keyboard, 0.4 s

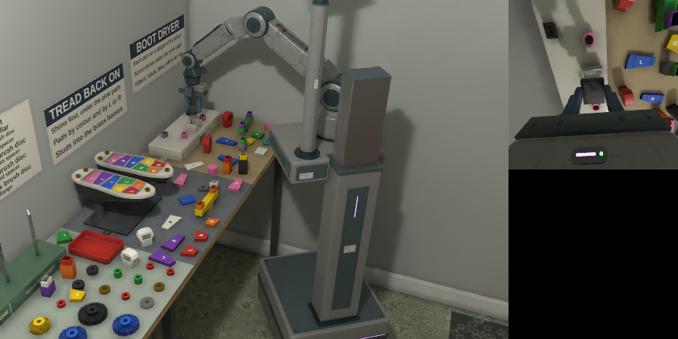R -225 1033 2163, 0 100 -1, 93 0 -36, 41. Base. Camera 1174, 2 52 85, 100 -3 0

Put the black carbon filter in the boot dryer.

> a1 f17 x5
